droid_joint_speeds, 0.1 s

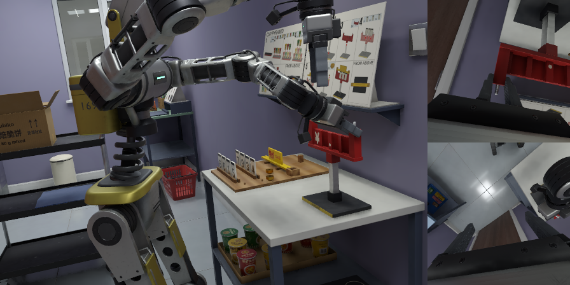R joints 122 34 -110 71 -65 98 -146, 516 -230 407, 0 0 -100, 0 100 0, 110. L joints 91 -6 -108 64 44 -85 105, 619 -3 245, 74 36 -57, -44 90 1, 23. Torso joints 463. Base. Camera 433 -1058 465, -17 96 -20, 98 15 -11

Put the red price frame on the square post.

[0.00, 0.00, 0.00, 0.00, 0.00, 0.00, 0.00, 0.00, 0.00, 0.00, 0.00, 0.00, 0.00, 0.00, 0.00, 0.60, 0.000, 0.000, 0.000, 0.00]
